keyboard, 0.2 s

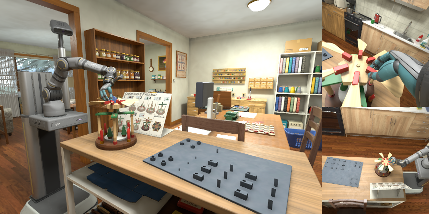R -293 110 926, 36 90 -25, -51 -3 -86, 8, tips 12 28 105, 20 49 105, 5 48 106. Base. Camera 1190, 0 16 99, 100 0 0

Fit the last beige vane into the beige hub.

> q1 x8
